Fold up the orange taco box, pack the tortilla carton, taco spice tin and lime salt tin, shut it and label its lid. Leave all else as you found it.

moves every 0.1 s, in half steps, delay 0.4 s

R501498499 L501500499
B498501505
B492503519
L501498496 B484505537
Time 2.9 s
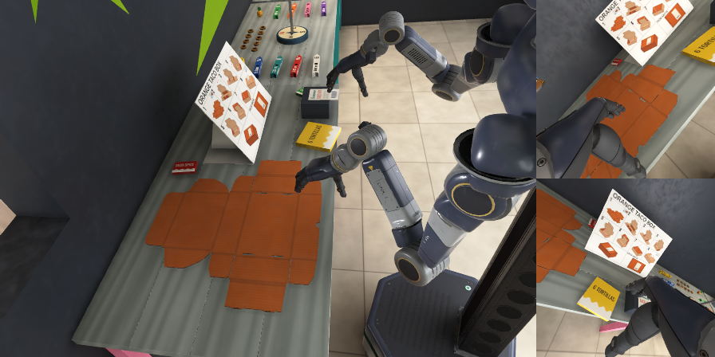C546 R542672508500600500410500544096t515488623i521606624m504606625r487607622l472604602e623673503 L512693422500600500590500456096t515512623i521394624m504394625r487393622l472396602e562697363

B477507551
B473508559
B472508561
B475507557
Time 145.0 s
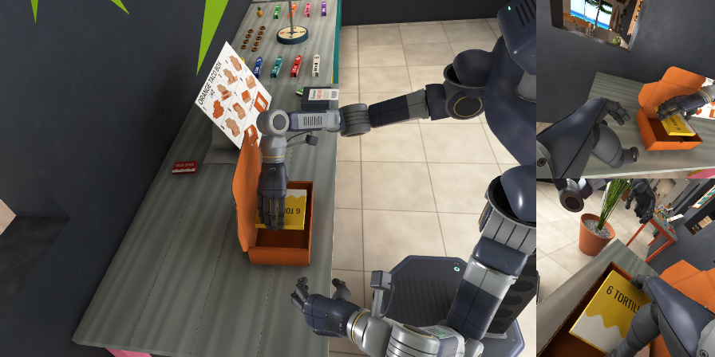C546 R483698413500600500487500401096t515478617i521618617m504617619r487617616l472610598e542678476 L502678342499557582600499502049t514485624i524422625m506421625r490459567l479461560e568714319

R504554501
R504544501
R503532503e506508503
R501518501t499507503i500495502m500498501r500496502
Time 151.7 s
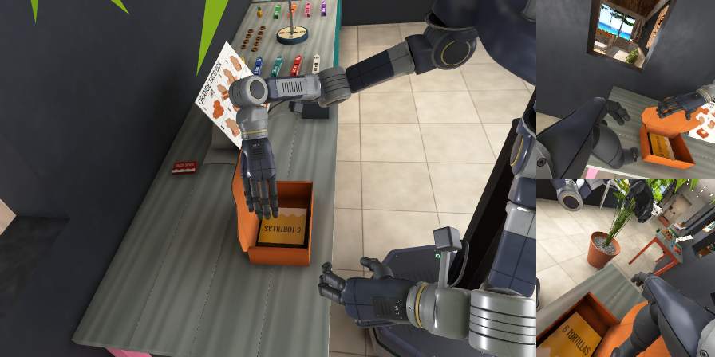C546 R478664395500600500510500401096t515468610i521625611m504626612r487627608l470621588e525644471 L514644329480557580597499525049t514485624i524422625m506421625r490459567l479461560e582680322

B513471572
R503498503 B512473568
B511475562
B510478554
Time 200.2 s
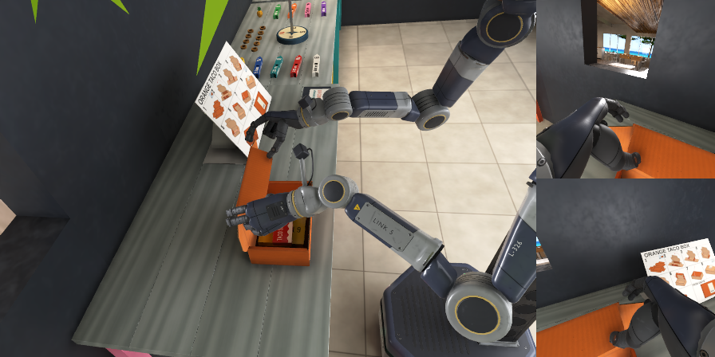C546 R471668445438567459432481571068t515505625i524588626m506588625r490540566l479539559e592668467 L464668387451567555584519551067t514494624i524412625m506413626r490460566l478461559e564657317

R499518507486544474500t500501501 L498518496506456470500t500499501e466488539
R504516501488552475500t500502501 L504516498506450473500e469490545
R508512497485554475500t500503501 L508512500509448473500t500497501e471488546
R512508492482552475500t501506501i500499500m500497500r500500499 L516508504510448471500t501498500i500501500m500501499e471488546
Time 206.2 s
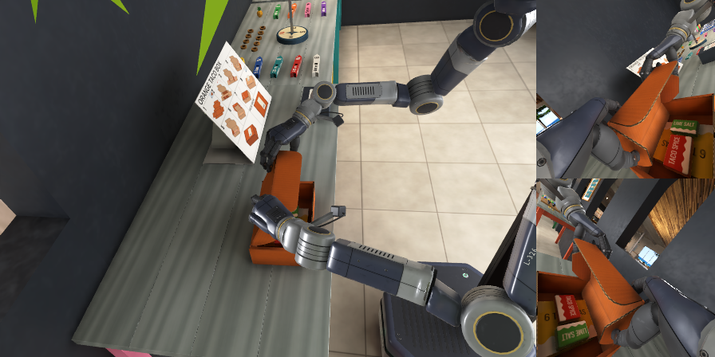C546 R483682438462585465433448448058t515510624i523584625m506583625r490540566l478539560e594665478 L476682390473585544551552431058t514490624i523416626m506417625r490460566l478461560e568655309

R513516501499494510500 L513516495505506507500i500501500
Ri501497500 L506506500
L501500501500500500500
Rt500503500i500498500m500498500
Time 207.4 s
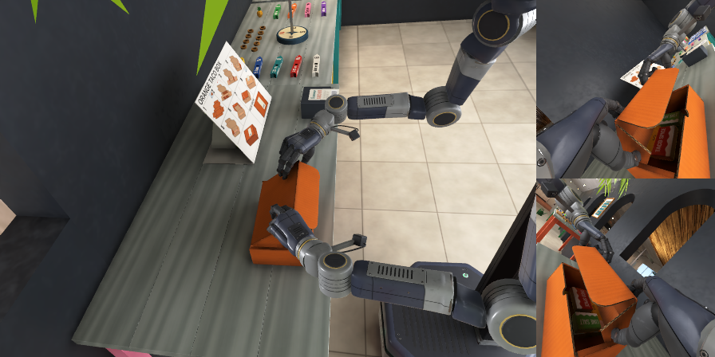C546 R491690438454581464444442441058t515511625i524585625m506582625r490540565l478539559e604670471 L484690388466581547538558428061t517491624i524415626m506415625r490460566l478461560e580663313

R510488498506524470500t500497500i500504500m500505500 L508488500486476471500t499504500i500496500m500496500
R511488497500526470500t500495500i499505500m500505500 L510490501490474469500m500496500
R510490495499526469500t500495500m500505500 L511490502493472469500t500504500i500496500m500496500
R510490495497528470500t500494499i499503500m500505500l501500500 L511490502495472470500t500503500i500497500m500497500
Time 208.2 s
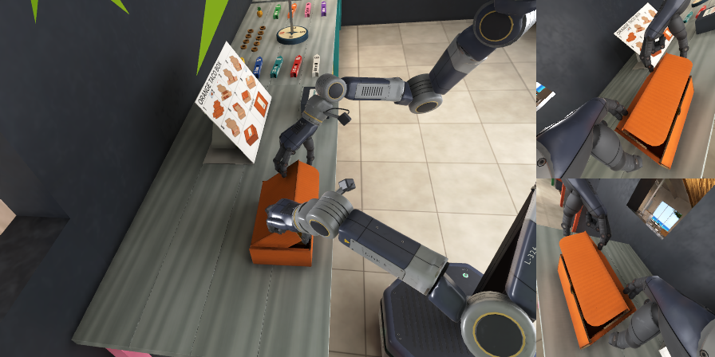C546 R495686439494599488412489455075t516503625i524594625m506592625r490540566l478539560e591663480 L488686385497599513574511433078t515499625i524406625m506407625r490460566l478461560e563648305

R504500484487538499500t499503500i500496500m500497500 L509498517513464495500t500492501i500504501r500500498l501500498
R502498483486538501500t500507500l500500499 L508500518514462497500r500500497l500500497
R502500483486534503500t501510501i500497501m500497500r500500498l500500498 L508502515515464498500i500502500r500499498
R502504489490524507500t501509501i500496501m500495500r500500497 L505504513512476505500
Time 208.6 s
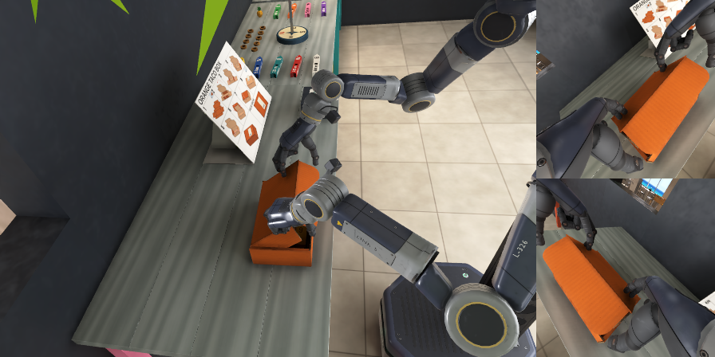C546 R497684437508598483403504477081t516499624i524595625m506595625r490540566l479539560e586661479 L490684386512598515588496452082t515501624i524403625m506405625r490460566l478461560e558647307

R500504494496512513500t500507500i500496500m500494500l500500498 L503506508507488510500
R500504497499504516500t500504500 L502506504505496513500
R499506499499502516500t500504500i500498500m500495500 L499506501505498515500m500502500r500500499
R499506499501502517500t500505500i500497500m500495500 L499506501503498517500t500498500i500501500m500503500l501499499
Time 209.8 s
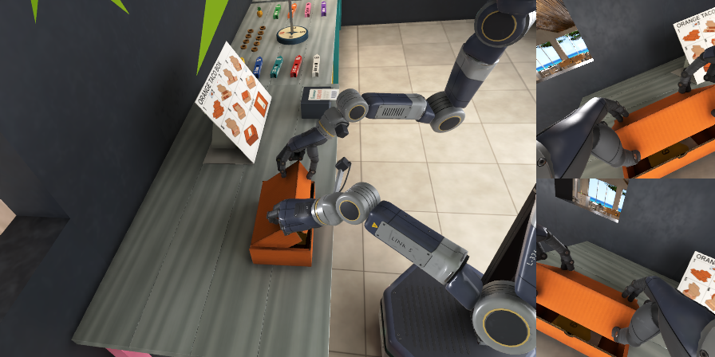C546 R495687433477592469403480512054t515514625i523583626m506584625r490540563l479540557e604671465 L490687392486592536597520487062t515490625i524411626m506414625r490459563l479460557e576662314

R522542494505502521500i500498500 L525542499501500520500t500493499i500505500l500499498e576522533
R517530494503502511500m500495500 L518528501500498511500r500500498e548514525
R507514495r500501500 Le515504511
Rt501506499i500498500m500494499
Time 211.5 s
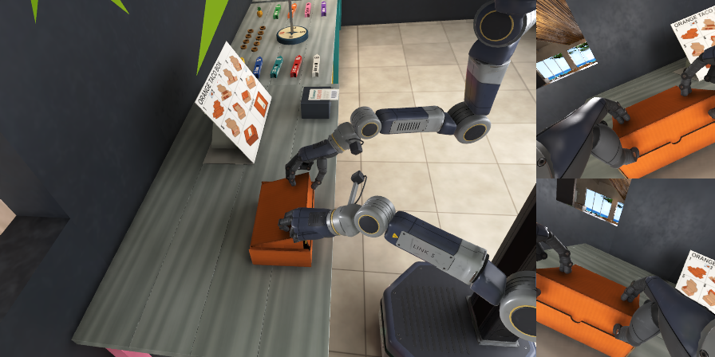C546 R500695431470591472405473513047t515518624i523577625m507583625r490541563l478540557e615674456 L495694391479592534596527488053t515486625i524420625m507417626r490460565l478461559e590669320

R513538498502500510500r500500502l501500501 L514538497500500508500m500503500
R515546498502500515500 L515546498501500514500e559522516
R513542498503500514500l500500501 L514544499501500514500m499503500e550516517
R507524498m499499500 Lm499503501e529510510
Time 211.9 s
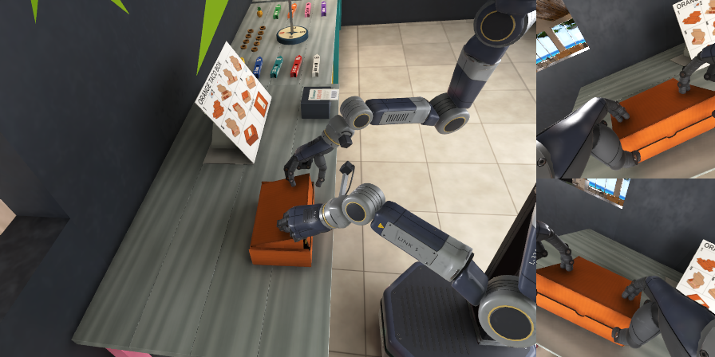C546 R501694431488595473401492514059t515512624i523583625m507589625r491541564l478540558e605672465 L496694391495595530599509488063t515491624i524415625m506412625r490459566l479461560e579665317

R503504500500500503500m499498500 L501502501501500501500m500504501
R500494500t501499500 L500494500
R500486500m500497500 L503488500m500503500
R506464500m501497500 L506466500
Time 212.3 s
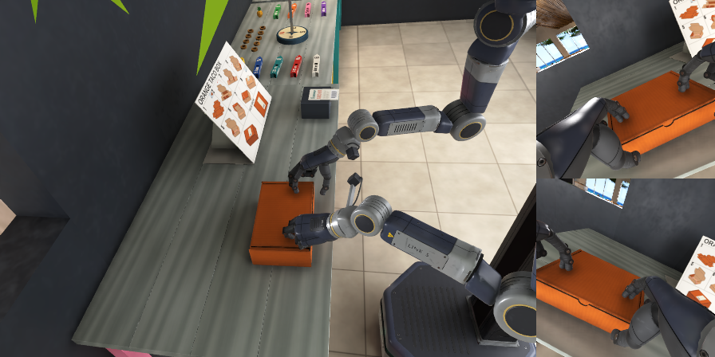C546 R503703431480595474402483514064t515509624i523585625m506591625r491541566l479540559e615674457 L498703391487594530598517488062t515491624i524415625m506413625r490459566l479461560e590669321

R511448500m501496500 L508448500m500499500
R508464500 L508462500m500498500
hold
hold
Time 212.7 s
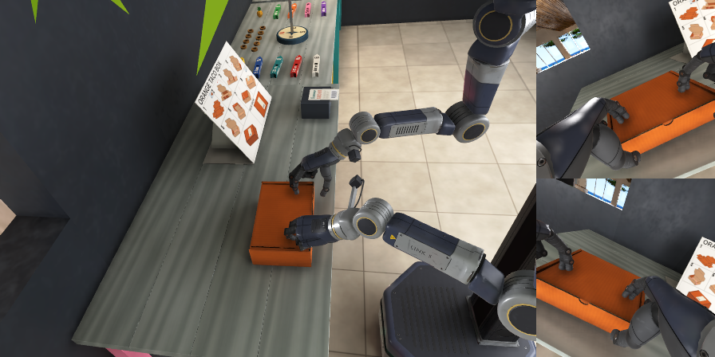C546 R503702430479594474403482514063t515509624i523585625m505589625r491541566l478540559e615674456 L498702391487594531598518488061t515491624i524415625m506417626r490459566l479461560e591669321

hold
hold
R503498500
hold
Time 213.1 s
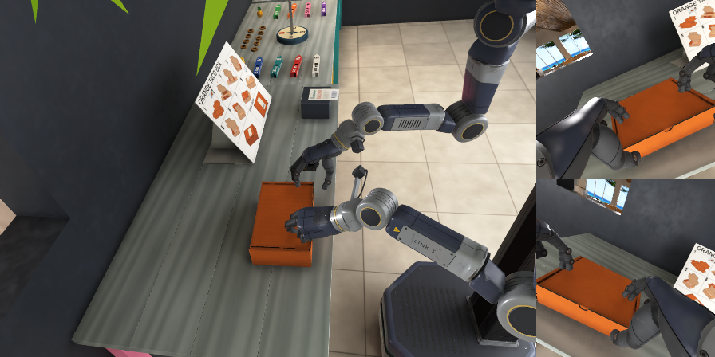C546 R505695430479594474403482514062t515509624i523585625m506586625r491541566l478540559e615674457 L500695391486594531598518488061t515491624i524415625m506416626r490459566l479461560e590669321

R503498500
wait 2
R501498501
L501498499
Re495508509 Le491504495
R503498500e492514512 Le490510493
Re490518510 Le488514495
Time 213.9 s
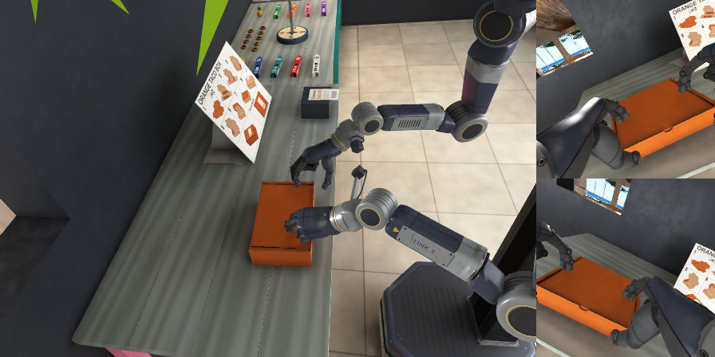C546 R505695430479594474403482514061t515509624i523585625m506586625r491541566l478540559e615674457 L499695391487594531598518488061t515491624i524415625m506415626r490459566l479461560e590669321

Re488520510 Le487516496
Re486522512 Le486520495
Re484524515 L503496500e483522495
Re482528516 Le481524494
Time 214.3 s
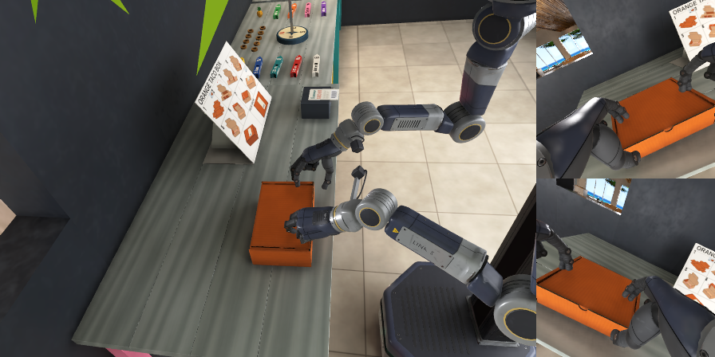C546 R505695431479594474403482514061t515509624i523585625m506586625r491541566l478540559e614675458 L499695390487594531598518488061t515491624i524415625m506415626r490459566l479461560e589670320

R500496500e478530518 Le479526494
Re477532519 Le474526492
R503498500e475532521 Le473528491
Re474532522 Le471528493
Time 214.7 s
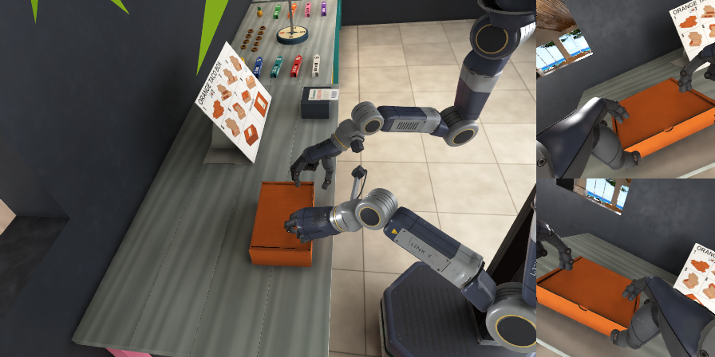C546 R505695430479594474403482514061t515509624i523585625m506586625r491541566l478540559e612680460 L499695391487594531598518488061t515491624i524415625m506415626r490459566l479461560e586675319

Re471532522 Le470528494
Re468530522 Le469526493
Re467530521 Le469524493
Re467528518 Le469524496
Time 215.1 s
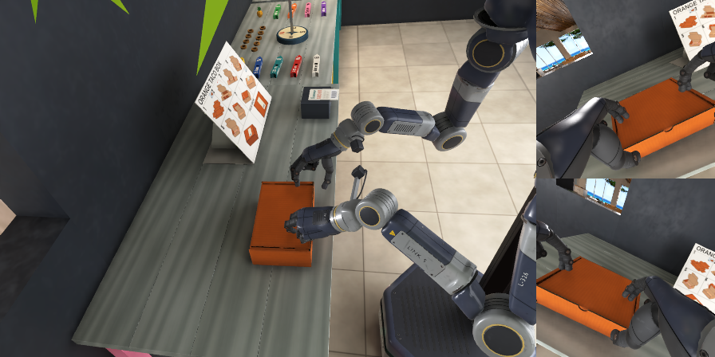C546 R505695431479594474403482514061t515509624i523585625m506586625r491541566l478540559e607688464 L499695391487594531598518488061t515491624i524415625m506415626r490459566l479461560e582681317

Re467526518 Le469524496
Re465526520 Le469522496
Re464524518 Le467522497
Re465524517 Le467520497
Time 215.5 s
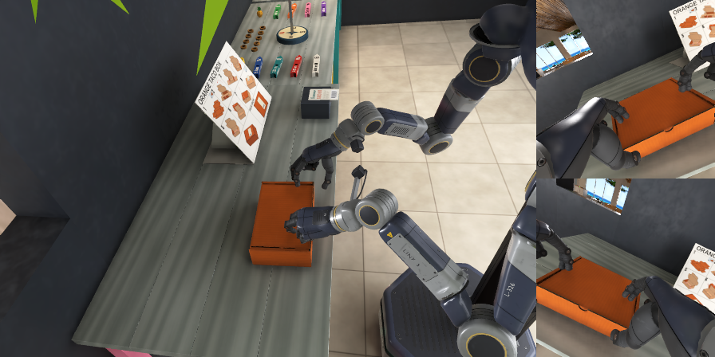C546 R505695430479594474403482514061t515509624i523585625m506586625r491541566l478540559e601695468 L499695390487594531598518488061t515491624i524415625m506415626r490459566l479461560e575687315

Re464522515 Le467518497
Re464520515 L501500501e469518498
Re467518513 Le470516500
Re471516511 Le473514500
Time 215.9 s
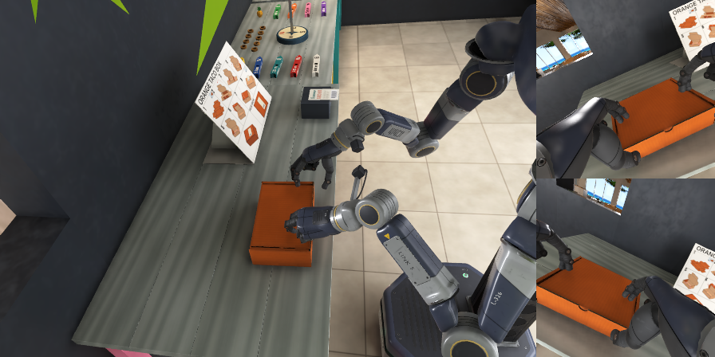C546 R505695431479594474403482514061t515509624i523585625m506586625r491541566l478540559e594701472 L499695391486594531598518488061t515491624i524415625m506415626r490459566l479461560e569692314

Re476512508 Le479512499
Re480510506 L503500500e483510501
Re485508505 Le486508501
R501500501
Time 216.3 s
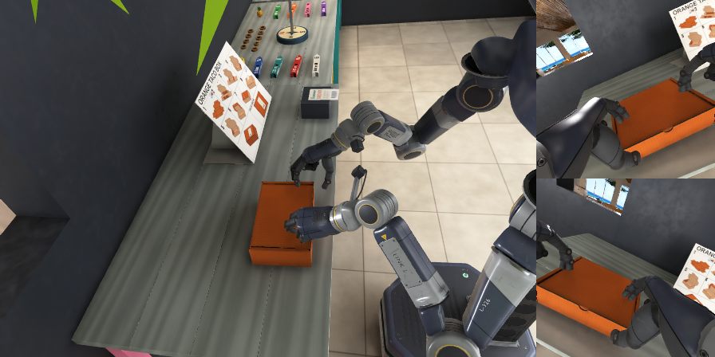C546 R505695430479594474403482514061t515509624i523585625m506586625r491541566l478540559e586706475 L499695391487594531598518488061t515491624i524415625m506415626r490459566l479461560e562697314

Re492504503 Le492504500
R501502501
R501502499
hold
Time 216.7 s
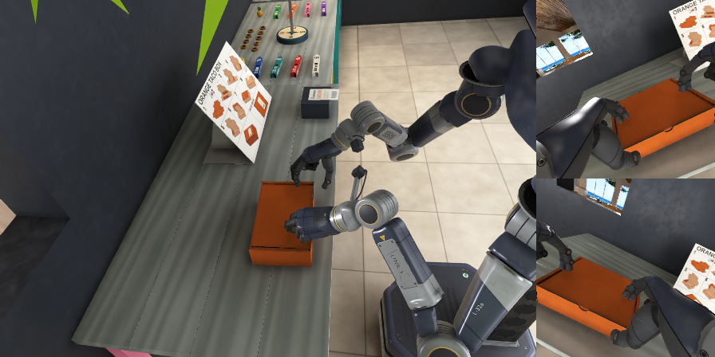C546 R505695430479594474403482513061t515509624i523585625m506586625r491541566l478540559e582708477 L499695391486594531598518488061t515491624i524415625m506415626r490459566l479461560e558699314

hold
hold
R522496547502502504500t500503500i500498500m500499500 L503496491499500501500t500497500i500501500m500501500
R540492595505504510500t500511500i500494501m500495500r499500499l501500499 L504490484500500503500t501491500i500505500m500505499r500500498l500500498
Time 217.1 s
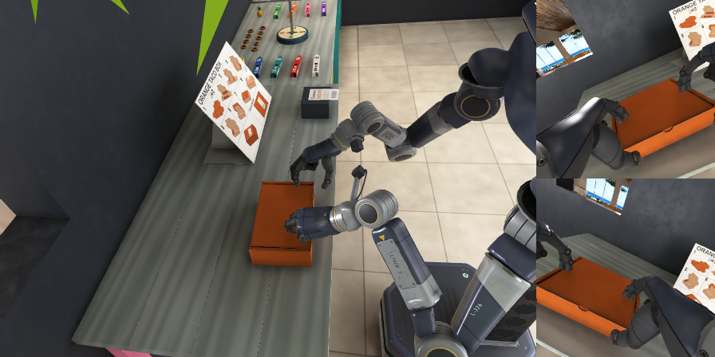C546 R505695430479594474403482514061t515509624i523585625m506586625r491541566l478540559e581709477 L499695391487594531598518488061t515491624i524415625m506415626r490459566l479461560e557699314

R549490609505504513500t500504500i500496500r499500500l501500500 L506486484502500504500t500497500i500502500m500502500r500501500l500500499
R548490607506502511500t500505500i500497500m500497500e574526506 L505486483500500506500t501488499i499507500m500507499r500500498l500500498
R546492606506502511500t501514498i500491499m500492499r500500498l500500498e568520500 L502488483t500501500i500502500m500501500r500500501l500500501
R545492607506504511500t500501500i500499500m500499500r500500501l500500501 L502488483500500503500t500495500i500504500m500503500r499500500
R545492607508504515500t500508499i500495500m500495500r500500499l500500499 L504488481500500503500t499504500i501500500m500500501r500500501
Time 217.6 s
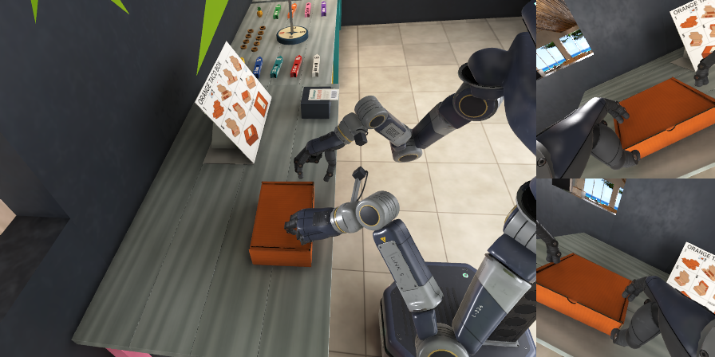C546 R508694441475594476404478515056t515512624i523582625m506584625r490541566l478540559e588712478 L499694389486594531597519488057t515488625i524416625m506417625r490459566l479461559e558699313

R546492606509504517500t499495501i500500501m500499501r500500501l500500501 L504486481502500504500t499501500m500499500
R546494606511506518500i500499500 L505486477i500501500m500501500
R546494606509506519500t499497500 L506484473500500503500m500501500
R546494606511506521500t500499500i500499500m500498500 L504484466t500495500i499503500m500503500
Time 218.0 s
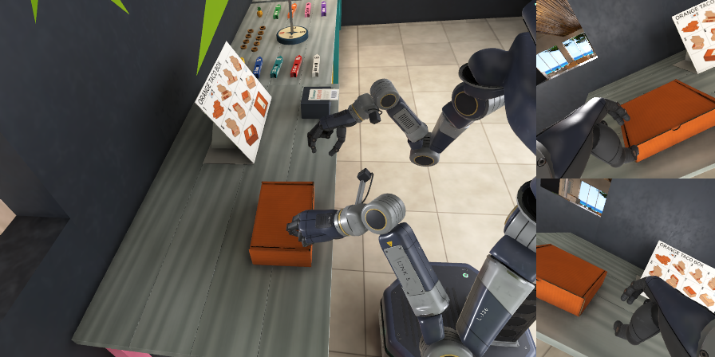C546 R518692465466592481406469516038t516523624i523575625m506577625r490540565l479540558e604717478 L500691385483594531597522488047t516483624i524421626m506421625r490460565l479461559e559700311

R546494606511506521500i500501500m500499500 L506482462t500499500i500502500
R546494606511506521500t500506500i500497500m500497499 L507478454500500503500i500501500m500501500
R546496606512508522500t500502500m500497500 L507478449e520492472
R546498606514508524500t501507499i500496500m500495499 L508476445
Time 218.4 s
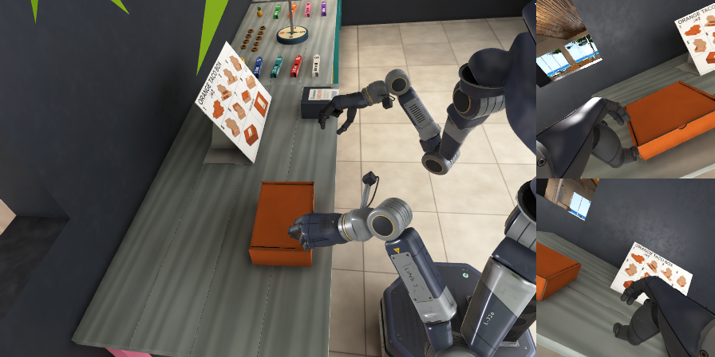C546 R528691489452587488413454517041t515519624i523575625m506576626r490540566l478540559e614721470 L501688380480593531596524488047t515484624i524422626m506422625r490460566l479461559e562700308

R546498606514508526500t500501500i500498500m500498500e513496512 L508474442
R545500604514508529500t500505500i500498500m500498500 L508476442
R546504603514508529500t500499500 L508476442
R542504593514508526500t500504500i500497500m500498500 L506478446
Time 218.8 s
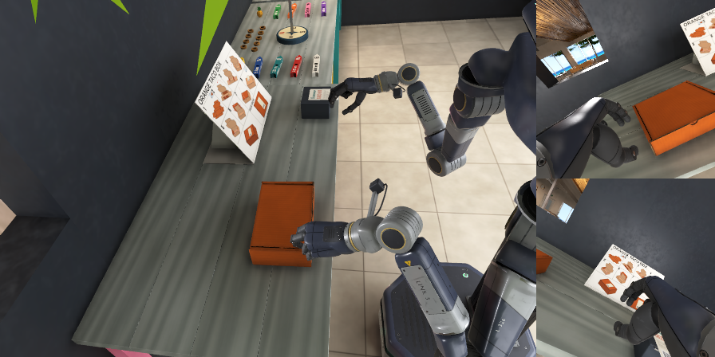C546 R537689514437578498423439516035t515522624i523573625m506573625r490540566l478540559e617721469 L502684370479593531596526488044t515482624i524424626m506424625r490460566l479461559e566699303

R535502579512508522500t500498500i501500500m500500501 L505480453
R525502556509506517500 L504486469
R514502532505504510500i500501500m500501500 L504492481
R506500514502502504500
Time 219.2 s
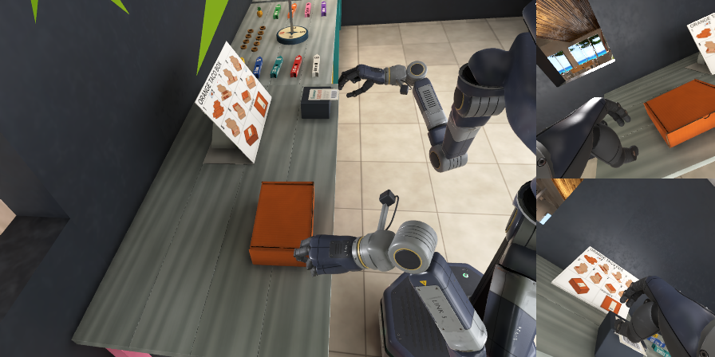C546 R547689538422562509439422513029t515526624i523570625m506570625r490540566l478540559e619720472 L503678357479593531596526488044t515483624i524424626m506424625r490460566l479461559e571698298

L501500496
hold
hold
L503498500
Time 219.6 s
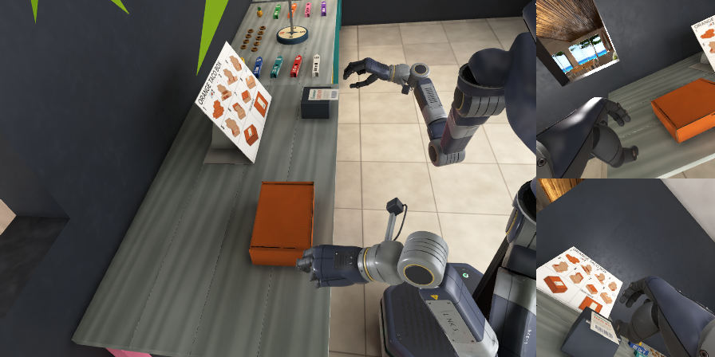C546 R552689551415551517451414510031t515524624i524570625m506570626r490540566l478540559e619719476 L504675350479593531596526488044t515483624i524424626m506424625r490460566l479461559e573697295

hold
R501500499
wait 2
R494532500
R486562501
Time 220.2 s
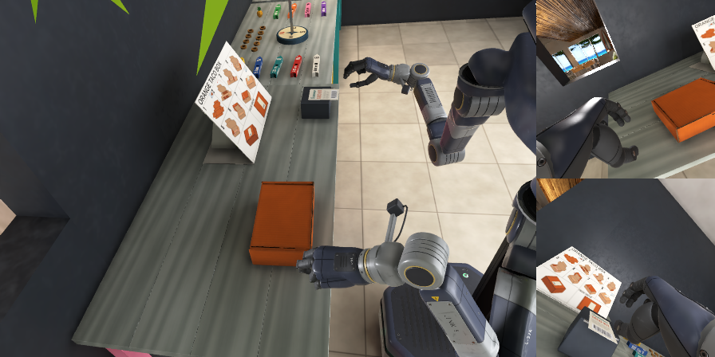C546 R552689552415550517451413510031t515524624i524570625m506570625r490540566l478540559e619719476 L504675350479593531596526488044t515483624i524424626m506424625r490460566l479461559e573697295

R475560504
R466544507
R461532507
R462524508
R477514504
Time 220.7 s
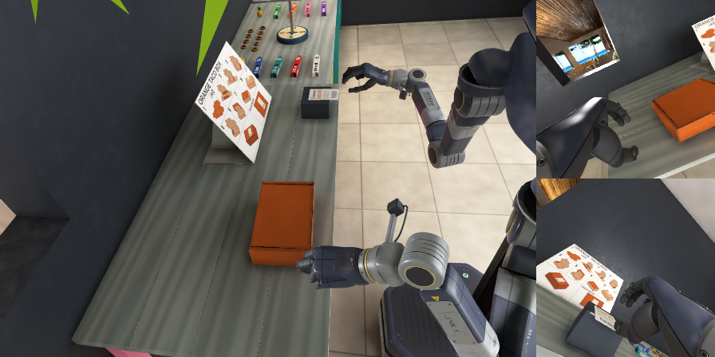C546 R550696552415550517451413510031t515524624i524570625m506570625r490540566l478540559e618720474 L504675350479593531596526488044t515483624i524424626m506424625r490460566l479461559e573697295

hold
hold
R503498500t500503500i500496500m500496500
Rt500504500m500495500
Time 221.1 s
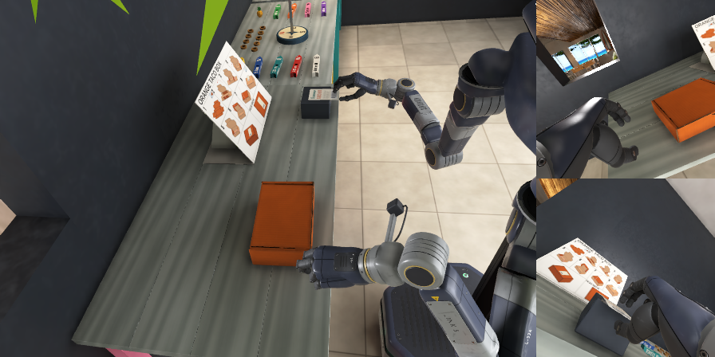C546 R542704554415550517451413510031t515524624i524570625m506570625r490540566l478540559e616720474 L504675350479593531596526488044t515483624i524424626m506424625r490460566l479461559e573697295

Ri500495500m500495500
Rt500503500i500495500m500495500
Rt500503500i500495500m500495500
Rt500503500i500495500m500495500
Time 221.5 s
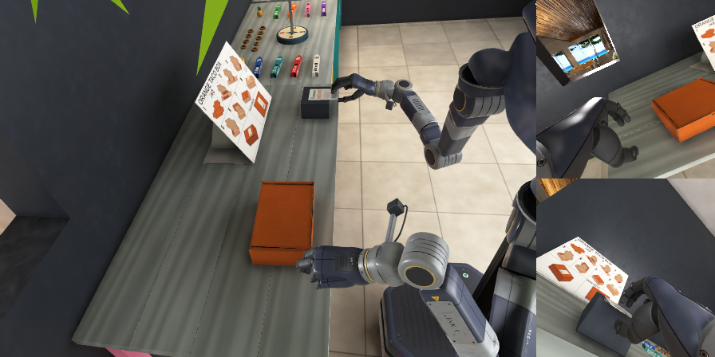C546 R541705554415550517451413510030t515525624i524569625m506569625r490540566l478540559e616720474 L504675350479593531596526488044t515483624i524424626m506424625r490460566l479461559e573697295

Rt500503500i500495500m500495500
Rt500503500i500495500m500495500
Rt500504500i500495500m500495500
Rt500504500i500495500m500495500
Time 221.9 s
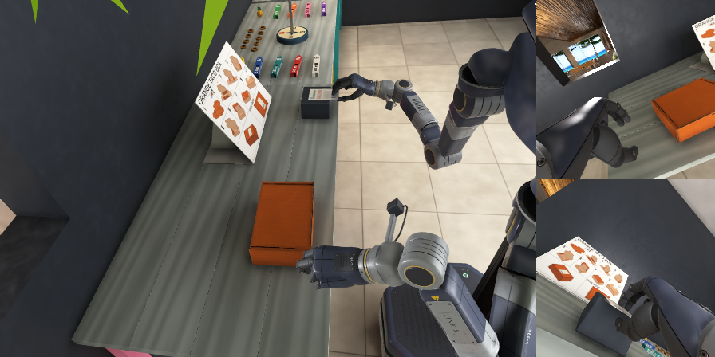C546 R541705554415550517451413510019t515529624i524562625m506563625r490540566l478540559e616720474 L504675350479593531596526488044t515483624i524424626m506424625r490460566l479461559e573697295

Rt500504501i500499500m500500499
Rt499504500m500500499
Rt499505500
Rt500506499
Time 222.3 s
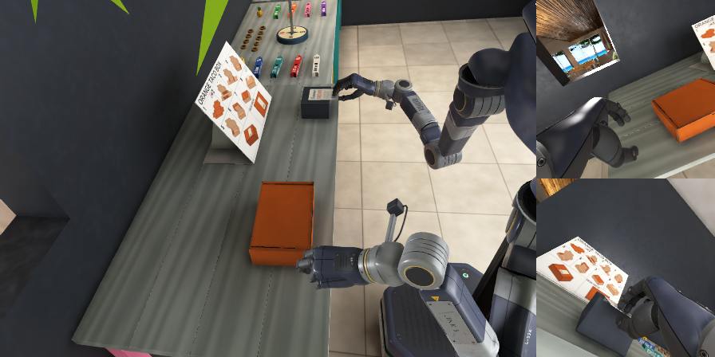C546 R541705554415550517451413510009t515533624i524557626m506557626r490540566l478540559e616720474 L504675350479593531596526488044t515483624i524424626m506424625r490460566l479461559e573697295

Rt500505500
Rt500503499i499497499m500499499
Rt501508497i499494498m500496498r500500499l501500499
Rt502512495i498491497m499493497r500500497l501500497
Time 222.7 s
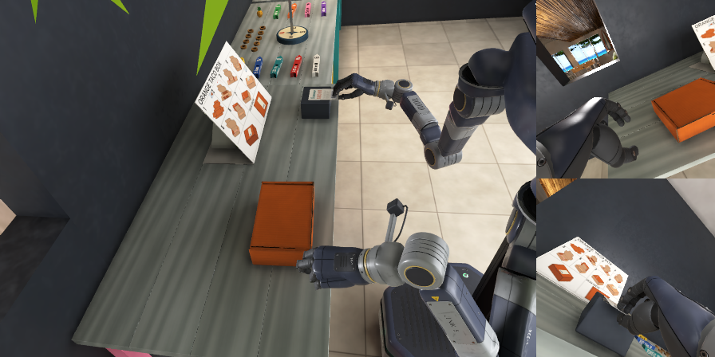C546 R541705554415550517451413510004t515538624i524556626m506556625r490540566l478540559e616720474 L504675350479593531596526488044t515483624i524424626m506424625r490460566l479461559e573697295

Rt502513495m499493497
R501498499r500500497e507498504
R501478499t502510496m500493497r500500497l501500498
R503450500l501501498
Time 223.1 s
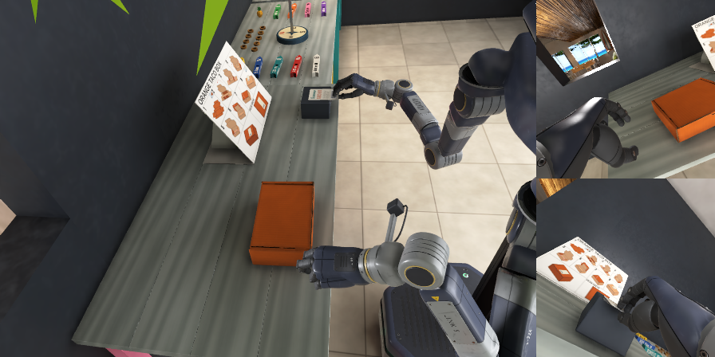C546 R541705554415550517451413510002t515540624i524556626m507557625r490540565l478540559e616720474 L504675350479593531596526488044t515483624i524424626m506424625r490460566l479461559e573697295

R508422500r500500497l500500498
R511404494l500500498
R505408477t501507498m499496499r500501497l500500498
R495420455t501505498i499496498m499497499l500501498
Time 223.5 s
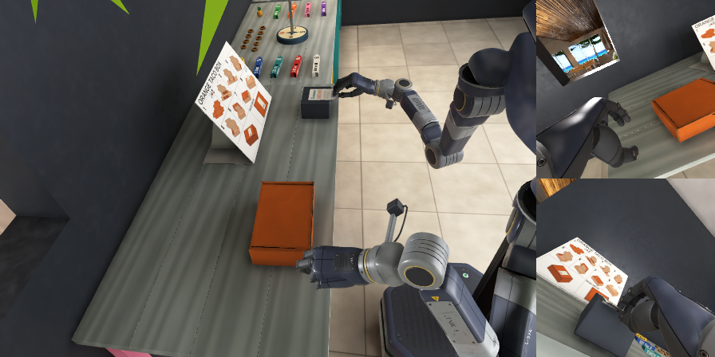C546 R540703554415550517451413510000t515543623i523555625m506555624r490540562l479540556e617719475 L504675350479593531596526488044t515483624i524424626m506424625r490460566l479461559e573697295

R482444426r500501498
R471464402501498501500r500501498l500501499
R466472392m500498499l500501499e502518445
R468474391t501507498i499495499m500497499r500501499
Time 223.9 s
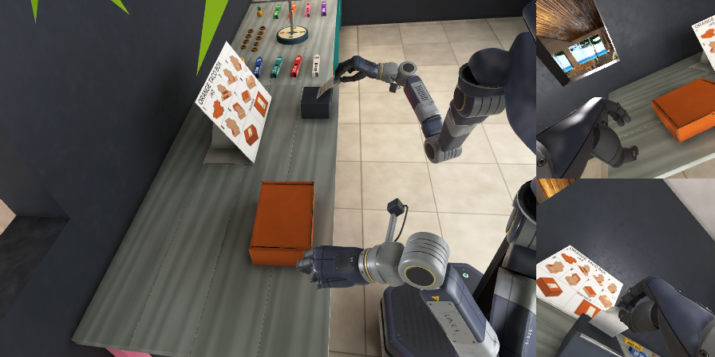C546 R542684552415550517451414510000t515543623i523554625m506554624r490540559l479540553e617718479 L504675350479593531596526488044t515483624i524424626m506424625r490460566l479461559e573697295

R466482392t501509497i499495498m500496498r499502499
R463494392t501510497i499494498
R462506397500496500500t501508497i499495498
R461516398t501509497i499494498
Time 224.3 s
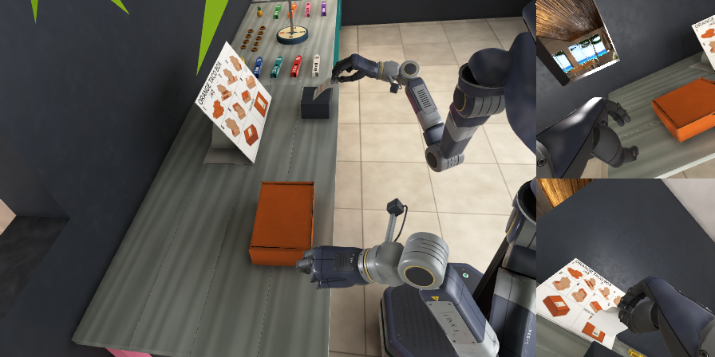C546 R536675532415550517451414510000t515542623i523554625m506554624r490542556l478541551e617721471 L504675350479593531596526488044t515483624i524424626m506424625r490460566l479461559e573696295

R459522397t501507497i499495498
R458522395499498501500t501505498i499496498m500498498
R457516397
R457510397500498500500i499496499m500498499
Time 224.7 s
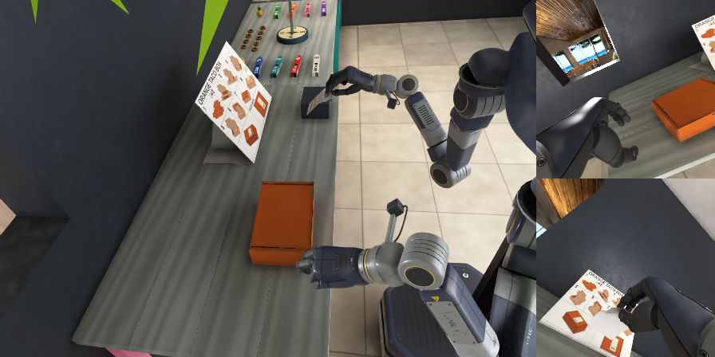C546 R527673508415550516451414509000t514543623i523554625m506554624r490543556l478542551e617724456 L504675349479593531596526488044t515483624i524424626m506424625r490460566l479461559e573696295

R458504398m500497499
R458500404500498500500t501507498m500496499e506500500
R463498414501498501500t501508497i499495498m500496498e496502510
R467498423501498501500t501510497i499494498m500495498
